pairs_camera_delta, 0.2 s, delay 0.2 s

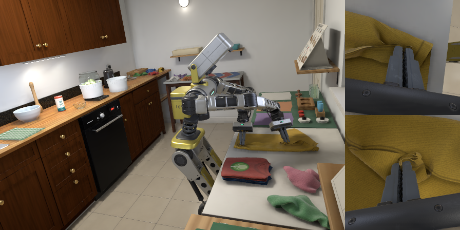R 642 145 1462, 21 91 -37, -98 18 -11, 3. L 405 163 1511, -12 94 -32, -92 1 39, 3. Base. Camera 1501, -14 -94 -31

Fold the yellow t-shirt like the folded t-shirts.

R: position x=-1 y=-2 z=-2 rotation rx=+0.1 ry=+0.4 rz=+0.1 grip=-3 | L: position x=+0 y=+0 z=-1 rotation rx=-0.1 ry=+0.5 rz=+0.1 grip=-2 | base forward=+0 left=+0 turn_left=+0.0
